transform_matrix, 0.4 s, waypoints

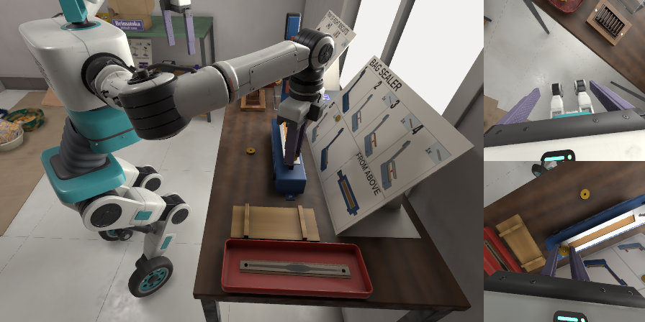R 309 -596 97, 0 0 -100, 98 21 0, 25. L 373 6 210, 0 0 -100, 0 -100 0, 128. Base. Camera -115 -870 504, 51 55 -66, 74 -67 1
right matrix: -0.207 0.978 0.003 0.309 0.978 0.207 0.000 -0.596 -0.001 0.003 -1.000 0.097; gripper: 0.025
left matrix: 1.000 0.000 0.000 0.373 0.000 -1.000 0.000 0.006 0.000 0.000 -1.000 0.210; gripper: 0.128
base: 0.000 0.000 0.000

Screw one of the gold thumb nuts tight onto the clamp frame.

right matrix: 0.677 0.736 0.002 0.309 0.736 -0.677 -0.003 -0.596 -0.001 0.003 -1.000 0.097; gripper: 0.015
